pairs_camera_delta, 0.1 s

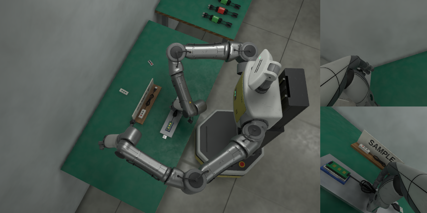R 103 29 1869, -5 29 95, -89 -45 9, 3, tips 17 37 122, 19 64 124, 7 48 70, -11 46 62. L -232 192 1520, 2 36 93, 100 4 -3, 104, tips 9 10 133, 25 -112 135, 6 -113 135, -11 -113 131. Camera 1780, -1 -36 -93

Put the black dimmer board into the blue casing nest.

R: position x=+0 y=+1 z=+2 rotation rx=+2.8 ry=-1.1 rz=+0.7 grip=-3 thumb thumb_x=-1 thumb_y=+4 thumb_z=-1 index index_x=+0 index_y=-5 index_z=-2 middle middle_x=+0 middle_y=+0 middle_z=+0 ring ring_x=+0 ring_y=+0 ring_z=+0 | L: position x=+0 y=+1 z=+0 rotation rx=+0.0 ry=-0.1 rz=+0.0
